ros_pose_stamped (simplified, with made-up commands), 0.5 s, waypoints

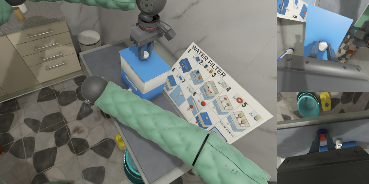R 620 62 36, 37 -5 -93, 13 99 0, 22. L 781 92 217, 0 0 -100, -99 13 0, 27. Camera 410 -225 664, 42 38 -82, 72 -69 5
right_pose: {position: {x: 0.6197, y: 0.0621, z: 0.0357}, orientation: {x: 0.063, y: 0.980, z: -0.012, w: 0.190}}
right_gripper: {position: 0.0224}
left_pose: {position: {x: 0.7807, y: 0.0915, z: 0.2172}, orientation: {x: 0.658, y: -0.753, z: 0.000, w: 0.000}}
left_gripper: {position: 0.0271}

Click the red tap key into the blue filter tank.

right_pose: {position: {x: 0.6209, y: 0.0626, z: 0.0609}, orientation: {x: 0.064, y: 0.979, z: -0.011, w: 0.191}}
right_gripper: {position: 0.0003}
left_pose: {position: {x: 0.7807, y: 0.0915, z: 0.2077}, orientation: {x: 0.652, y: -0.758, z: 0.000, w: 0.001}}
left_gripper: {position: 0.0000}
